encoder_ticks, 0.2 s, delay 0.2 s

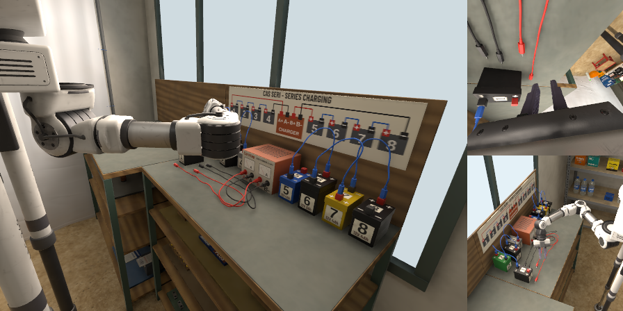R joints 49 91 -88 113 122 -73 119, 625 170 115, -29 49 -82, -86 -52 0, 22. Torso joints 658. Base. Camera 236 -636 410, 59 74 -33, 79 -61 4
2605,3087,1048,3337,3437,1220,3401,22,658,0,0,2048

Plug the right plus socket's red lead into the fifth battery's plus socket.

2640,2996,993,3361,3407,1374,3468,22,658,0,0,2048
